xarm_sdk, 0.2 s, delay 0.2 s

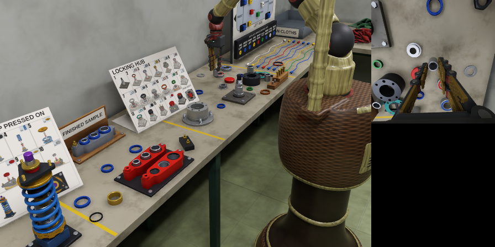R 773 -107 100, 0 2 -100, 97 25 0, 26. Base. Camera -621 1229 799, 69 -54 -48, -64 -77 -5
arm.set_servo_cartesian([772.7, -107.1, 99.7, 179.7, -1.0, 104.6])
arm.set_gripper_position(169)
base.move(0.0, 0.0, 0.0)

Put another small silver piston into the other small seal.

arm.set_servo_cartesian([716.5, -64.8, 141.0, 179.8, -1.0, 104.6])
arm.set_gripper_position(108)
